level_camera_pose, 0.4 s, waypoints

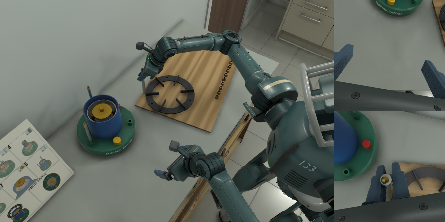R -94 920 844, -53 85 6, 12 0 99, 11. L 28 867 429, -48 76 45, 68 0 73, 110. Base. Camera 1127, 1 81 59, 100 -2 0
R476730461447585506512500599011 L507717357452576545568500573110 B500500500

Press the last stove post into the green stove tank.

R465729432448585492487501599000
